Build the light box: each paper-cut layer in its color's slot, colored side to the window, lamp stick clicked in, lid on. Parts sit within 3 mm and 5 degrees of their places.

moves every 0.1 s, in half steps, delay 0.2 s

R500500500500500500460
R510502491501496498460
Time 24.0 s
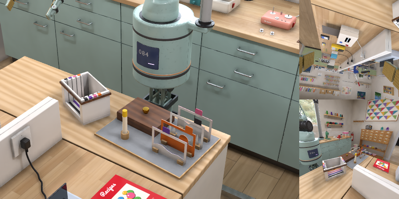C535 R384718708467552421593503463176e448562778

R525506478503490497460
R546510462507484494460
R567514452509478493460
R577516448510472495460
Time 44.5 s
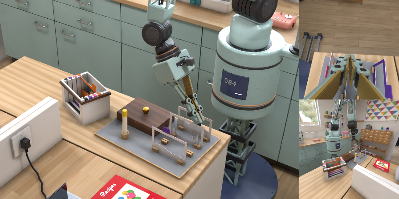C535 R549768605544583466438500421001e535584654

R502478501
R499454502
R494428504500504500500
R479418511500510500500
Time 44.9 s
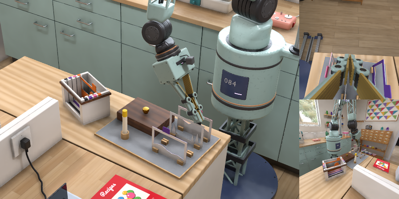C535 R549767605544583466438500421001e536583655

R461428519503520499500
R448448525507528498500
R445464526511532500500
R447474527513536500500
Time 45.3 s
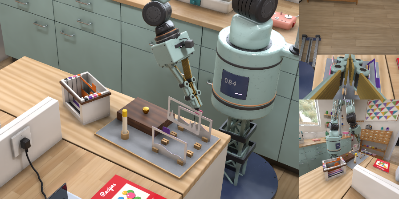C535 R545751607540584463432500427000e546572667

R450482524515538501500
R453486523516536504500
R456486522516536504500
R457488523516538504500
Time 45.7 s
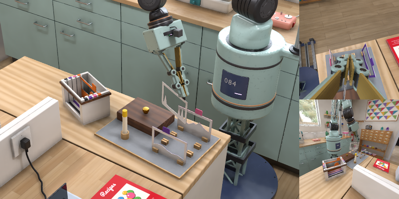C535 R534745613531586460416506447000e550566677

R457492523515538506500
R458492521515536506500
R458492521515536506500
R458492521515538506500
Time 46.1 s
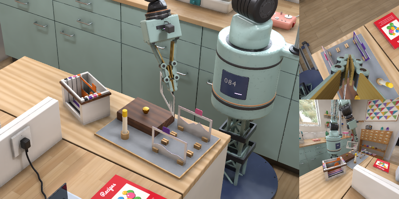C535 R524742617519591462404509472000e555562682

R460492521512538507500
R458492521512538509500
R458492521510538508500
R458494521510538508500
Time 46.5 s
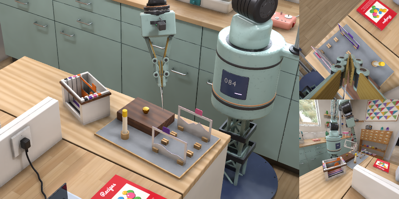C535 R516740622507594467400507499000e560560685

R457494523508540507500
R458494521505540508500
R457492523504540508500
R457492523502540507500
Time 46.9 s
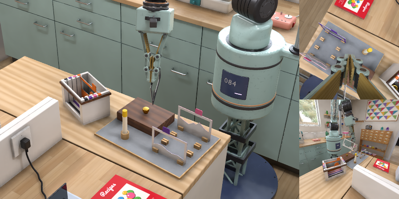C535 R508738626496596472403503524000e563558687

R457492523502540505500
R456492522500538504500
R456494522500538504500
R455494524499540504500
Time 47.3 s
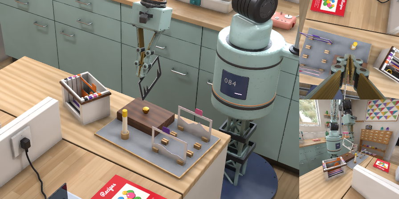C535 R499736630485596476414499551000e565557689

R457492524497540503500
R456492526497540503500
R454492526497540501500
R455492524499540502500
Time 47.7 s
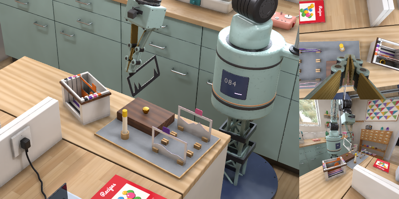C535 R490735635477595480432499573000e564557690

R454490526499538502500
R456490526499538502500
R454490526502540501500
R453490523504540501500
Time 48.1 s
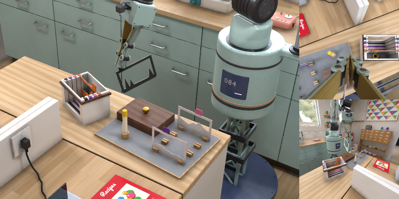C535 R480733640472595485455501589000e563558691

R455490524503540503500
R457490524504540506500
R457490523506540507500
R458490521506540507500
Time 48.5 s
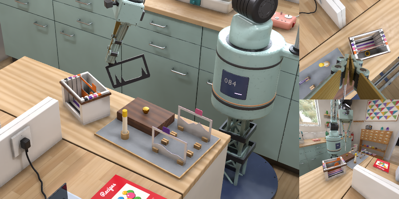C535 R470730646469595495486501599000e559559690

R456490522507540509500
R457492523507538509500
R460492521507538509500
R459492523508538512500
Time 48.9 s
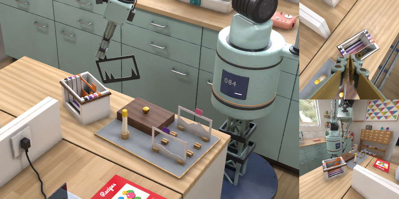C535 R462729650466594505511498599000e556561687

R459492523508538514500
R457492523508538514500
R457492523508538514500
R455496524508538514500
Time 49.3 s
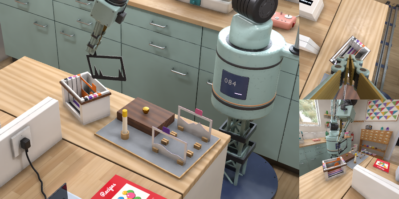C535 R451727655463591521541496591000e551564682

R452498525508538514500
R447502527508536514500
R441508531505534515500
R441520531504530512500
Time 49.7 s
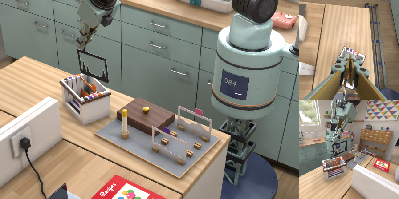C535 R442725660464586535565497576000e543569677

R451532529504524508500
R465538519503514503500
R482534508502506501500
R495522502
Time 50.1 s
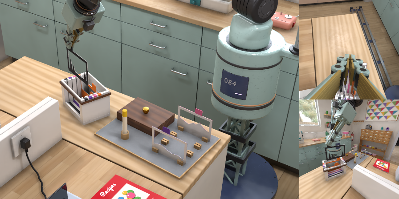C535 R430729667467583545581500559000e531578674

R502510501499500502500
R502502501
hold
hold
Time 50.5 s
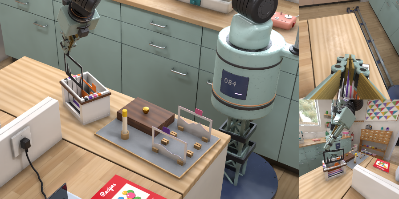C535 R427734668468582547583500556000e527581672

R500512500
R500526500
R500538500
R502542501
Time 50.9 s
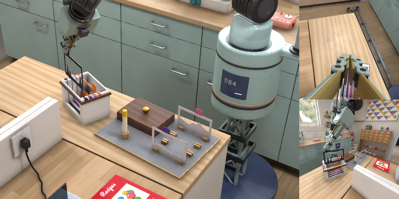C535 R427734668468583546583500556000e526581672

R502546501
R501552498
R501562498
R500572500
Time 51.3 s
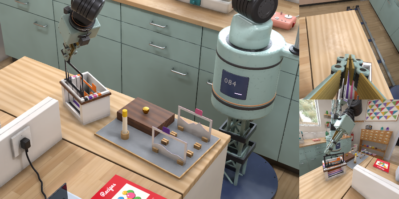C535 R427742668468582547583500556000e522586669

R500572500
R500566500
R502556501
R500544500
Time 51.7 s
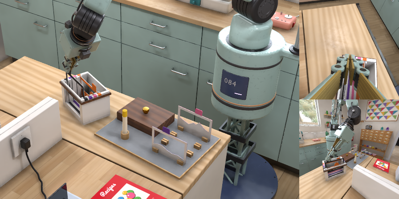C535 R427757668468582547583500556001e515593665

R500528500
R500514500
R502506501
hold
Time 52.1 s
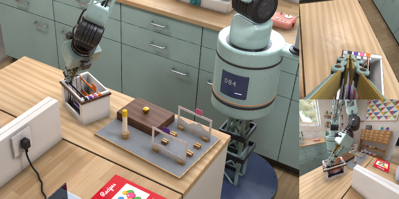C535 R427767668468582547583500556000e510599662

hold
R498500499
hold
hold
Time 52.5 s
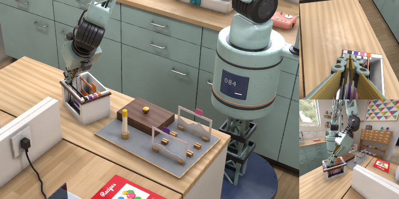C535 R428767668468582547583500556000e510599662

hold
R500500500500500500516
hold
hold
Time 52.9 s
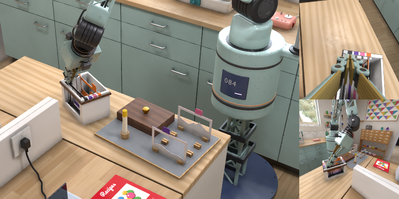C535 R427767668468583547583500556000e510599662

hold
hold
R502486501
R502464501
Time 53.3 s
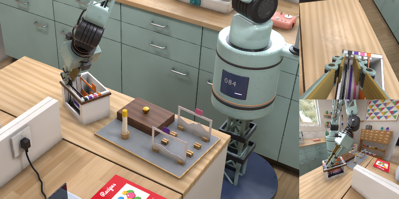C535 R427767668468583547583500556022e510599662

R519448494500496500500
R542446484500488500500
R560458477501478496500
R565474475501470492500
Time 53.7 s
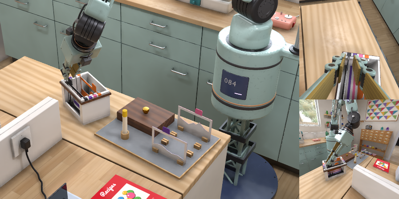C535 R429761668468583546582500557022e514594664

R558490477500466489500
R555496478500462489500
R550498480500462489500
R548498481500462487500
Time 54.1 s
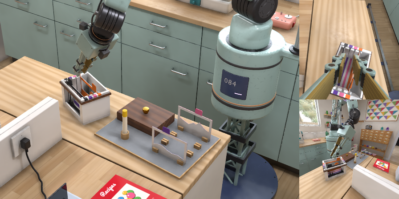C535 R440755663462583540571498570022e526584665

R542498484499464487500
R542500484497464486500
R542500484497462486500
R540500483498462489500
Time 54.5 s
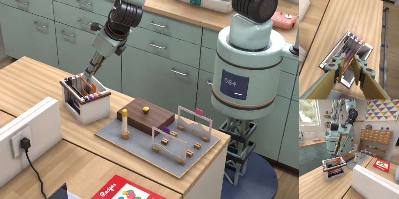C535 R450754659458586529548493588022e534578668

R540502485496462488500
R540502485496462488500
R540500485496462488500
R540500485496462488500
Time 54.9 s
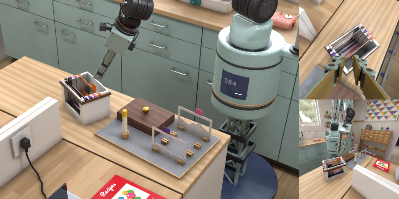C535 R460754655459590515518492598022e540573673

R540502485495462490500
R542504486495462490500
R540502483495462490500
R539502487495462492500
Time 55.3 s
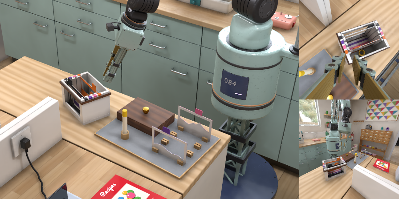C535 R468754652462592504492493599022e543569678

R539504487495462492500
R542504486493462491500
R542504486492462493500
R542504486494460493500
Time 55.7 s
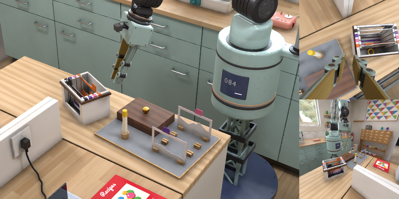C535 R477753648468594490461497592022e546566682

R542506484493460495500
R542506486491462495500
R541504488491462495500
R540504485493460495500
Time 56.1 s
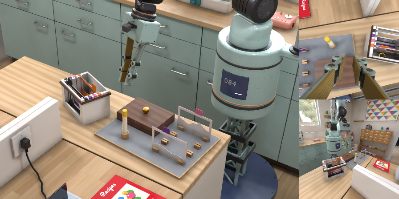C535 R486753644476595478437502577022e547565686

R542504484493460497500
R542502484491462496500
R540500485491462496500
R540500485490462498500
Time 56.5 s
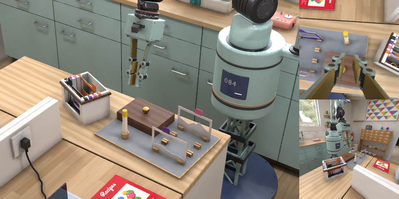C535 R495754641486594468417506556022e546565688

R540502483490462498500
R542502484490460498500
R542502484492460499500
R542500486492462499500
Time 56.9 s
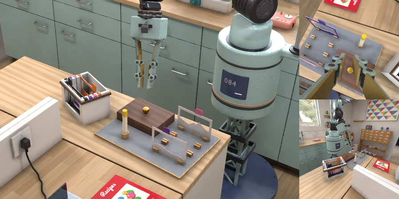C535 R503753638496592460405509530022e544565690

R540500483489462500500
R540500483489462500500
R542500484489460500500
R542500484492460499500
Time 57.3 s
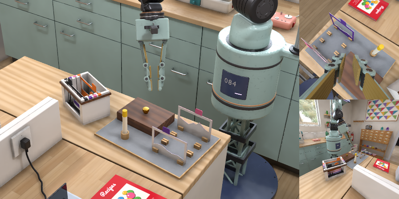C535 R512753635507589455400509502022e542567689

R542500486492462499500
R542500484491462501500
R545500483491462501500
R546500481491460501500
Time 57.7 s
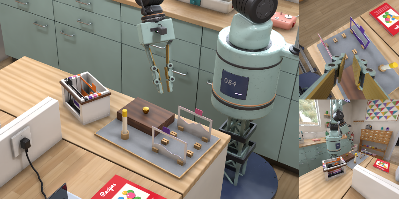C535 R521753631519587454404507473022e539568687

R546500481491460501500
R549500482491462501500
R555502480494462500500
R562502478496462500500
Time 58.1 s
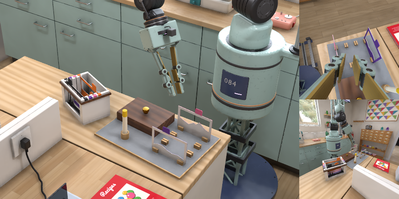C535 R531753628531584456416503446022e538570683

R564504477496468500500
R562506476496476499500
R548508480499484497500
R533510487
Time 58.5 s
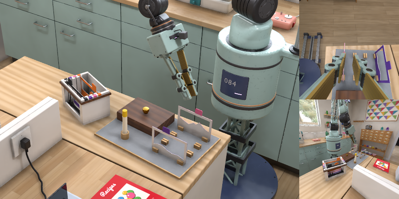C535 R544754623540584463433499426022e541571675

R517506496501498498500
R504502500
hold
R500500500
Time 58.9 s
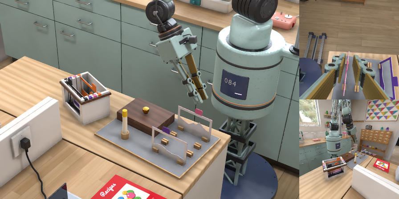C535 R551756620544583466439500421022e543572670

hold
R500510500
R500524500
R500538500
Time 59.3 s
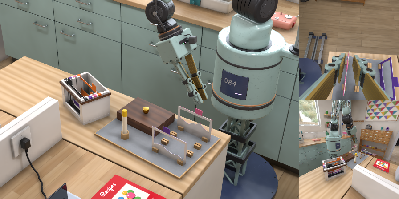C535 R552756620544583466439500421022e542573670

R500544500
R500542500
R500536500500500500500
R500524500
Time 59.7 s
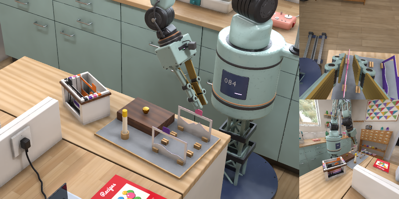C535 R552761620544583466439500421022e536578665

R498514499
R500506500
hold
hold
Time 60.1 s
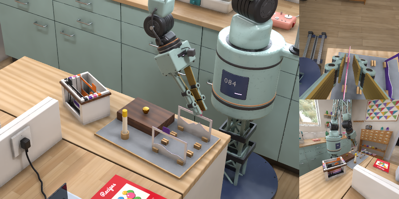C535 R552768620545583466439501421022e531582662

R500500500500500500478
hold
hold
hold
hold
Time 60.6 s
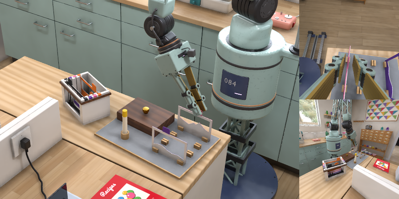C535 R552769620545583466439500421022e531583662

hold
R500498500
R500486500
R500468500
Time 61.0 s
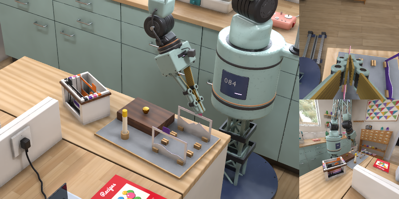C535 R552769620545583466439500421001e531583662

R497438501
R490412503
R477404511500504500500
R462414516500512500500
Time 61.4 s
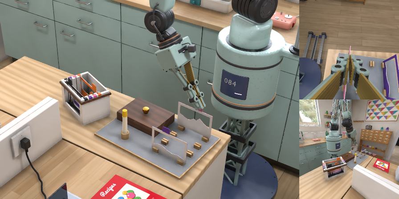C535 R551764620544583466439500421000e537577666

R452430520499520497500
R447444523501530498500
R445458520503536499500
R450468520504538501500
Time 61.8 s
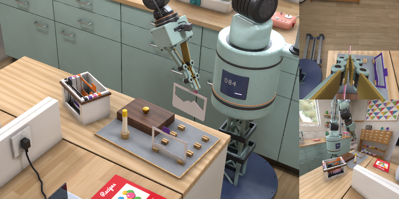C535 R544743623540583463432500426000e550565681

R450474520503540503500
R452476519503540503500
R452478519504540506500
R454482519504540506500
